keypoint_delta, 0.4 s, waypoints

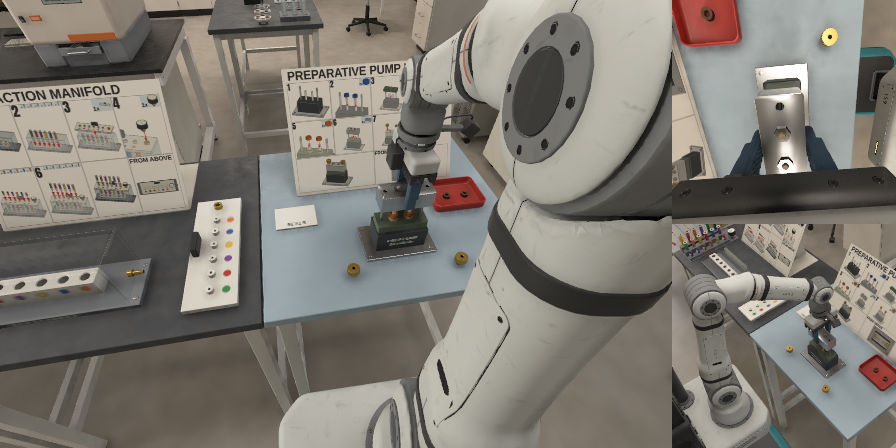R 137 431 470, 1 100 0, 17 0 -98, 44. Camera 1423, 0 74 67, 100 0 0

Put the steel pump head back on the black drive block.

R500529500503500490499500510
